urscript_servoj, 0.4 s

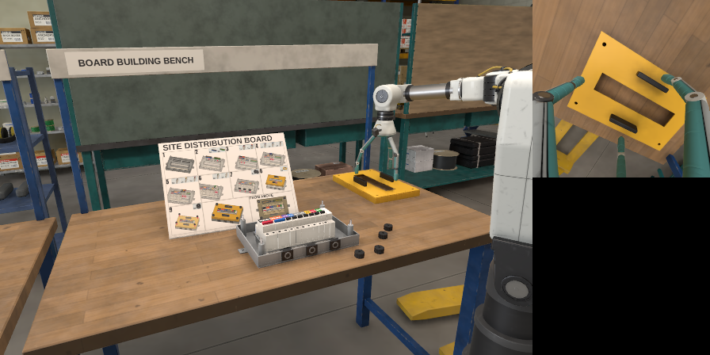R joints 88 75 -93 70 -89 84 -156, 513 -569 80, 0 1 -100, 87 -49 0, 166, tips 0 -85 200, 80 46 200, -79 46 200. Torso joints 380. Base. Camera -21 723 497, 63 -72 -30, -76 -65 -3
servoj([1.5375, 1.3162, -1.6153, 1.2264, -1.5496, 1.4685, -2.7213])
rq_move(13)
set_thumb([0.000, -0.085, 0.200])
set_index([0.080, 0.046, 0.200])
set_middle([-0.079, 0.046, 0.200])
set_torso([0.380])
set_base([0.000, 0.000, 0.0000])

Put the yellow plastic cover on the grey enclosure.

servoj([1.4912, 1.3063, -1.6277, 1.2194, -1.5549, 1.4066, -2.7119])
rq_move(0)
set_thumb([0.000, -0.084, 0.200])
set_index([0.088, 0.051, 0.198])
set_middle([-0.087, 0.051, 0.198])
set_base([0.000, 0.000, -0.0001])
